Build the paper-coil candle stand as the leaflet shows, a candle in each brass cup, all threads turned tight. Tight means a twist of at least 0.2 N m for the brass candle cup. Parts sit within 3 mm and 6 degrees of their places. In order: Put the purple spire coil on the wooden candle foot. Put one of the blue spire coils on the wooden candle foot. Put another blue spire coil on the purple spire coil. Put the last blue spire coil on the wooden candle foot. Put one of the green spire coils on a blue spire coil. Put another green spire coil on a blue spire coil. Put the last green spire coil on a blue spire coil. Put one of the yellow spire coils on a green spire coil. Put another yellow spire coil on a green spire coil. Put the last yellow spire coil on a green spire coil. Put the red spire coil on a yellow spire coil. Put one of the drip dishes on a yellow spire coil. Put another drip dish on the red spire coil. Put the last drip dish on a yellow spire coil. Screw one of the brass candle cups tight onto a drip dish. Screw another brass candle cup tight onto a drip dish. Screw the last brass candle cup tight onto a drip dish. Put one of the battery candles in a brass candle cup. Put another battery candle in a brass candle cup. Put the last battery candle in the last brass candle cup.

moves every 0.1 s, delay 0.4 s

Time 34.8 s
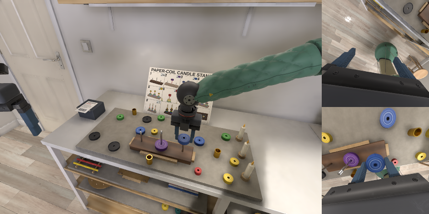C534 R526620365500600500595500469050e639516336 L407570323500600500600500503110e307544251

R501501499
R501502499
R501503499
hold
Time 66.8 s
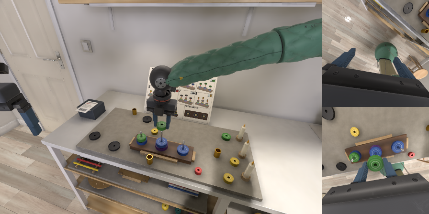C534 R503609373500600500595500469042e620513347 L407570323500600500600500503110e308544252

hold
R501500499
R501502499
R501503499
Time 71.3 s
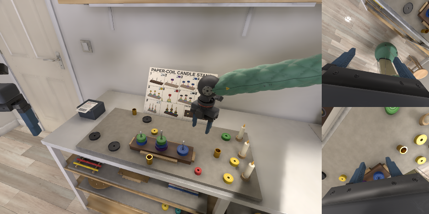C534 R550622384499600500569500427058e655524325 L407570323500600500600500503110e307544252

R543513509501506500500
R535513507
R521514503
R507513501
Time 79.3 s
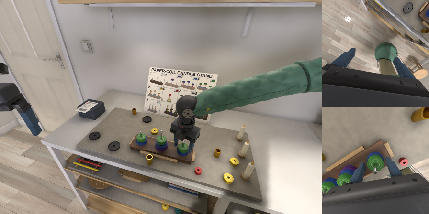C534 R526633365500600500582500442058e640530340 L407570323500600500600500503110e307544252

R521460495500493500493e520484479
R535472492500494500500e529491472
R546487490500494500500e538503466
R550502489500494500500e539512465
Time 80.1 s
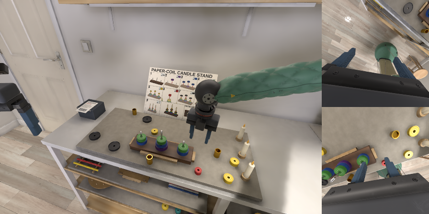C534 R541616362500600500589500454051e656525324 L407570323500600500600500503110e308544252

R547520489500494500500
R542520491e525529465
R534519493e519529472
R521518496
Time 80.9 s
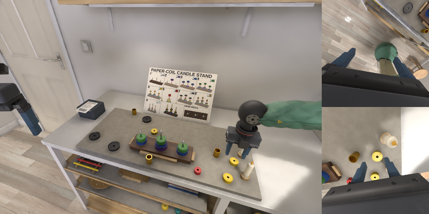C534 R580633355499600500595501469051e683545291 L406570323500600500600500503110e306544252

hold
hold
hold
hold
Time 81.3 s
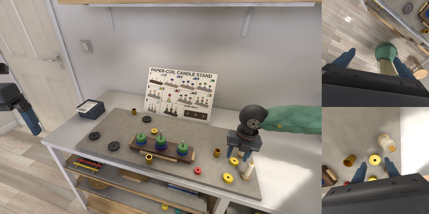C534 R581636354500600500595500469051e684547289 L407570323500600500600500503110e307544252

R499499500
hold
R500498499
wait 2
R500508499
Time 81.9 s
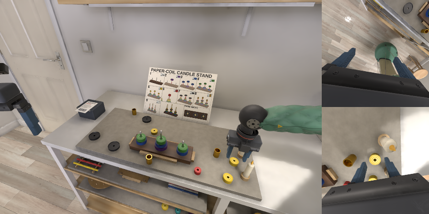C534 R581636354500600500595500469051e683547290 L407570323500600500600500503110e307544252

R500516499
R500516499500499500500
R501511499
R500505499
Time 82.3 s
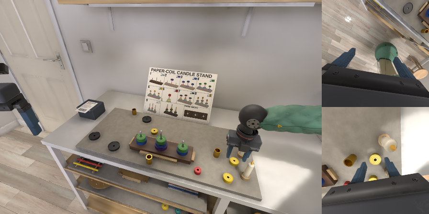C534 R580636354500600500595500469051e684547290 L407570323500600500600500503110e307544252

R500501499
hold
R500499499500500500460
R500498499500500500460
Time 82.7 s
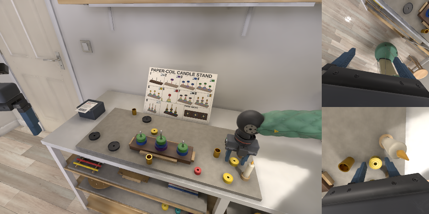C534 R580642354500600500595500469051e683549291 L407570323500600500600500503110e307544252

R501499499500500500460
R501499499500500500462
hold
hold
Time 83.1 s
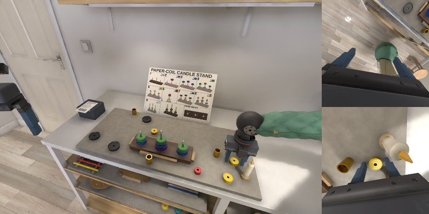C534 R580643354500600500595500469051e683549292 L407570323500600500600500503110e307544252

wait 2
R499488499e498493503
R495476500
R485467502
R475464504
R466469507e480480533
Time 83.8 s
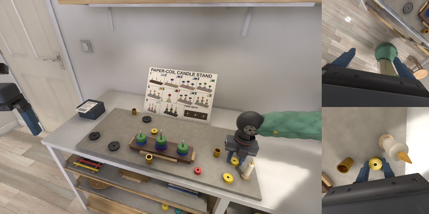C534 R581643354500600500595500469035e683549292 L407570323500600500600500503110e307544252

R459475508e473478541
R454481508e468480545
R453484508e467484544
R453485508e464485543
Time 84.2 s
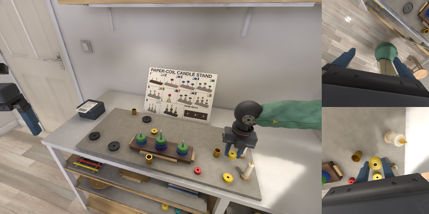C534 R576633355500600500595500469035e680544296 L407570323500600500600500503110e307544252

R455486508e463486540
R454486508e460487539
R454487508e461487536
R460492507
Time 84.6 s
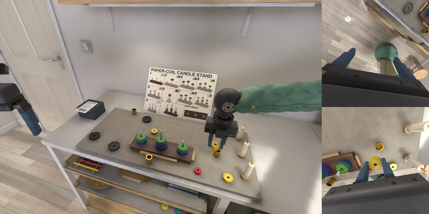C534 R555622360500600500595500469035e668535313 L407570323500600500600500503110e307544252

R468498505
R483506503
R495510500
R501507499501500501500
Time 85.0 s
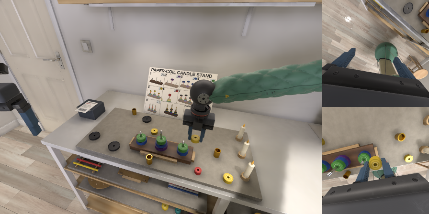C534 R535616364500600500595499469035e651528330 L407570323500600500600500503110e307544252

R502502499
hold
hold
R500500499
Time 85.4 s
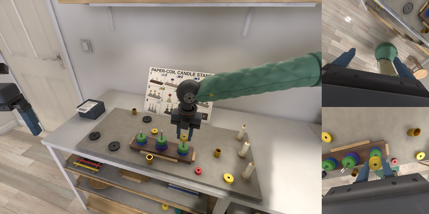C534 R526619365500600500595500469035e644529336 L407570323500600500600500503110e308544252

R501502499
R502503499
R502502499
R501502499
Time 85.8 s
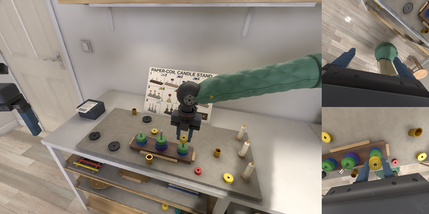C534 R526619365500600500595500469035e644529337 L407570323500600500600500503110e307544252

R500502499
R500501499
R501500499
hold
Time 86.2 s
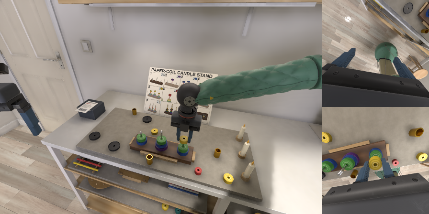C534 R526621365500600500595500469035e644530337 L407570323500600500600500503110e307544252

hold
hold
hold
hold
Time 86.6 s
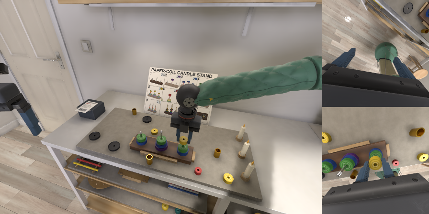C534 R526622365500600500595500469035e643530337 L407570323500600500600500503110e307544252

R502499498
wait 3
R500504499
R501511499e495504505
R501513499
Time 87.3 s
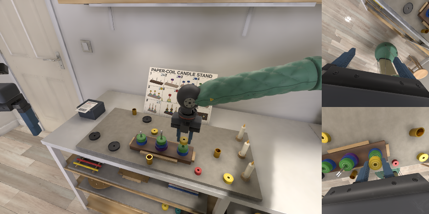C534 R526622365500600500595500469035e644530337 L407570323500600500600500503110e307544252

R501511500
R501508500
R501506499500500500517
hold
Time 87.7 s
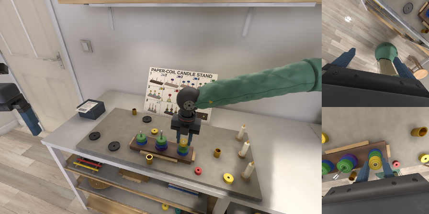C534 R526625365500600500595500469035e643531338 L407570323500600500600500503110e307544252

R501500499
hold
hold
hold
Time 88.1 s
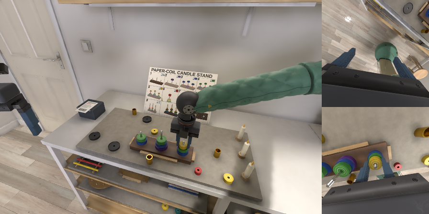C534 R526629365500600500595500469035e643533339 L407570323500600500600500503110e307544252

R502486499500504500500
R504474497500507500500
R516470488500508500500
R529474478500508500500e527490474
R538488472500508500500e534498469
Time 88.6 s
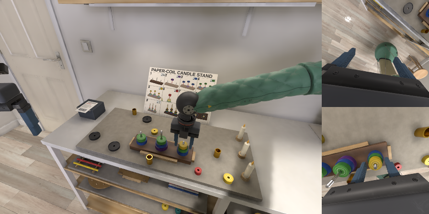C534 R526629365500600500595500469052e643533339 L407570323500600500600500503110e307544252

R542503470500507500500e536509467
R544512469500508500500e538515464
R543515469499508500500e537518462
R541515469499508500500e535519460
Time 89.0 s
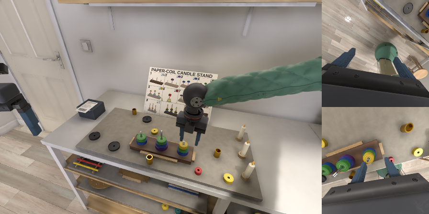C534 R533618360500600500591500459052e651528330 L407570323500600500600500503110e308544252

R541517469500507499500e534521458
R536520473500504499500e527522463
R529524479e519520472
R516522489e509512488
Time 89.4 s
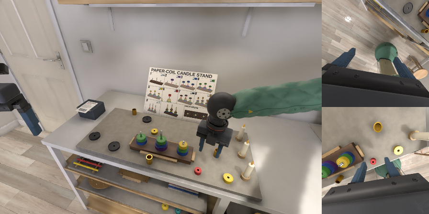C534 R550622348500600500585500448052e667534314 L407570323500600500600500503110e307544252

R505516496
R501509499
hold
hold
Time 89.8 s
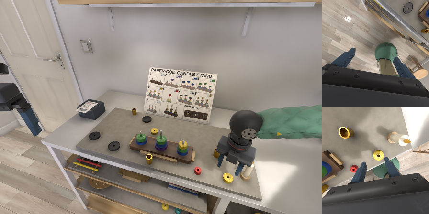C534 R565631336500600500582500443052e680543296 L407570323500600500600500503110e307544252

hold
R500507499
R500516499
R500516499
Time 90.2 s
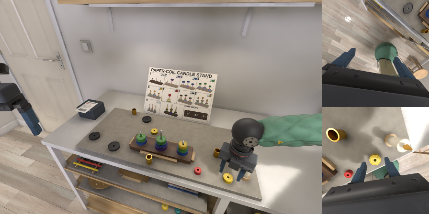C534 R567636335500600500582500443052e681545295 L407570324500600500600500503110e307544252

R500512499
R500505499
R501501499
hold
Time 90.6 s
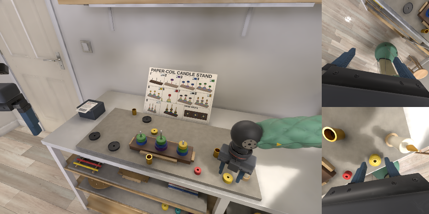C534 R567638336500600500582500443052e680547297 L407570323500600500600500503110e307544252

R500499499500500501460
R500499499500500501460
R501499499500500500460
R501499499501500500465
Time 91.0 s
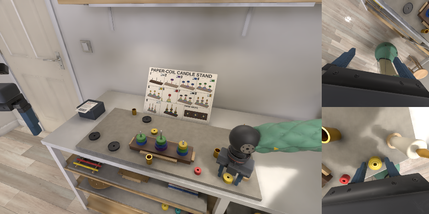C534 R567643335500600500582500443052e680548298 L407570323500600500600500503110e307544252

hold
R500499499500500500500
hold
hold
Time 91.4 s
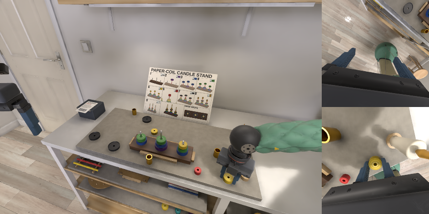C534 R567643335500600500582500443034e680548297 L407570323500600500600500503110e307544252

hold
hold
hold
R496489502
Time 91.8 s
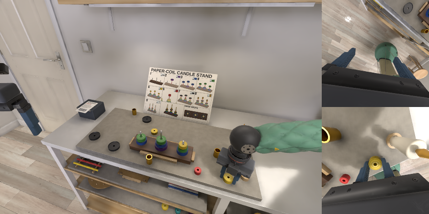C534 R567643335500600500582500443034e680548297 L407570323500600500600500503110e307544252

R489479506e489486515
R475475514
R463475520
R458475523
R458475524e460479545
R459476523e462479540
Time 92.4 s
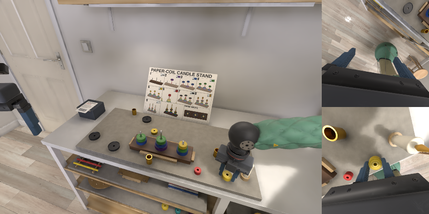C534 R564639337500600500582500443034e678545300 L407570323500600500600500503110e307544252

R458475523e460481538
R459475523e459485535
R459475523e460485532
R459475523e458486530
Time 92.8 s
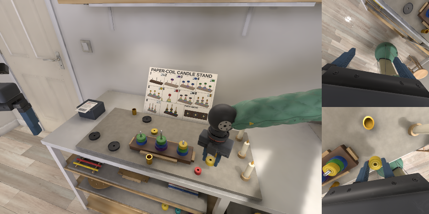C534 R547628346500600500582500443034e665536318 L407570323500600500600500503110e307544252

R459475523e459486527
R459475523
R460477523
R464487520
